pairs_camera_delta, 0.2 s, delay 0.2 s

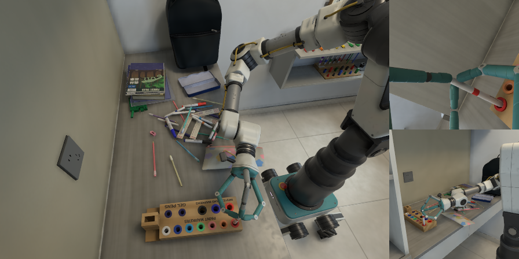R 116 252 511, -21 82 -54, 2 55 83, 9, tips 0 -10 167, 10 6 167, -10 6 167. Base. Camera 697, -3 -61 -79

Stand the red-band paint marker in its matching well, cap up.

position x=+1 y=+7 z=+9 grip=-9 thumb thumb_x=+0 thumb_y=+2 thumb_z=-1 index index_x=-4 index_y=-2 index_z=-2 middle middle_x=+5 middle_y=-2 middle_z=-2 | base forward=+0 left=+0 turn_left=+0.0
